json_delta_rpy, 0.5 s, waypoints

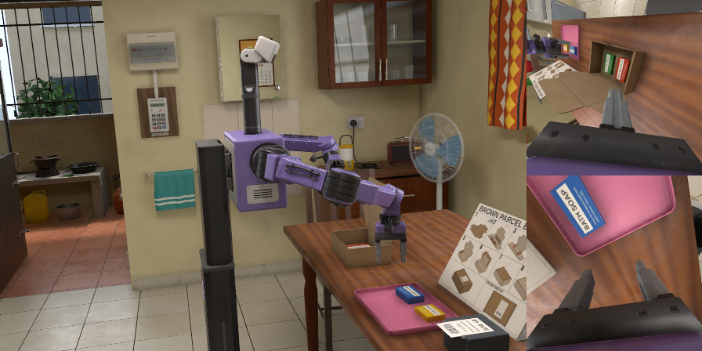R 446 -279 854, 0 0 -100, -96 27 0, 69. L 447 270 1007, -1 -70 -71, 1 71 -70, 0. Base. Camera -240 -1903 1476, 16 97 -18, 98 -18 -6

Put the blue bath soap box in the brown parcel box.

{"right": {"position": {"x": 10.7, "y": -110.3, "z": -14.7}, "rotation": {"roll": 0.0, "pitch": 0.2, "yaw": 18.7}}, "left": {"position": {"x": 0.1, "y": 0.0, "z": -0.2}}, "base": {"forward": -0.1, "left": 0.0, "turn_left": 0.0}}
